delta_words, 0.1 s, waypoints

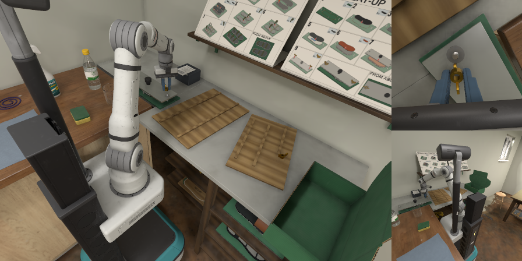R -106 631 1006, 1 100 0, -95 1 -31, 19. Base. Camera 711, 6 68 73, 100 -8 0

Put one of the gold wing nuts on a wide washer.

R right 7 down 4 near 20 tipaway 0 close 9 B500500500
